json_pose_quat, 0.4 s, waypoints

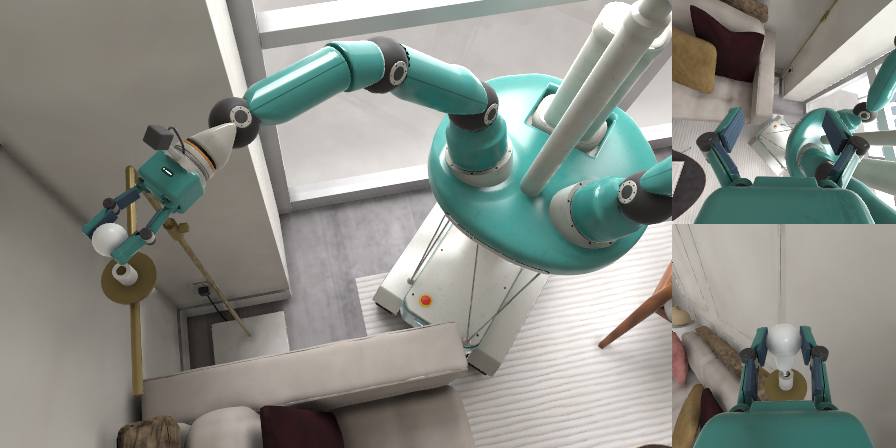R 753 -426 1435, 100 -6 4, -6 -100 4, 40. L 367 289 1335, 36 -72 -59, -67 -64 37, 96. Camera 800 -41 2063, -33 -23 -91, -56 83 -1
{"right": {"position": [0.753, -0.426, 1.435], "rotation": [0.038, 0.693, -0.007, 0.720], "gripper": 0.040}, "left": {"position": [0.367, 0.289, 1.335], "rotation": [0.322, 0.850, -0.273, 0.315], "gripper": 0.096}}

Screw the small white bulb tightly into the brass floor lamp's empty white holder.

{"right": {"position": [0.770, -0.431, 1.434], "rotation": [0.034, 0.678, -0.024, 0.734], "gripper": 0.001}, "left": {"position": [0.366, 0.289, 1.335], "rotation": [0.322, 0.850, -0.274, 0.314]}}
